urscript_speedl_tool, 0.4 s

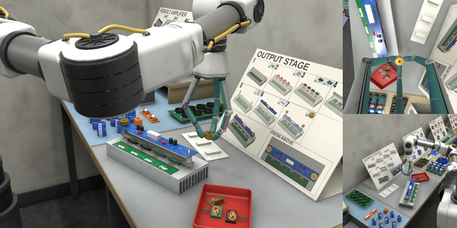R 92 345 752, 1 100 0, 99 -1 13, 21, tips 0 -18 199, 13 10 199, -15 7 199. Base. Camera 1246, 0 36 93, 100 0 0

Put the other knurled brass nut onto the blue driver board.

speedl(in_tool([-0.033, -0.098, 0.014, -0.01, 0.00, -0.53]), a=5)
rq_move(246)
set_thumb([0.000, -0.003, 0.001])
set_index([0.004, -0.001, 0.001])
set_middle([0.000, 0.003, 0.000])
set_base([0.000, 0.000, 0.000])
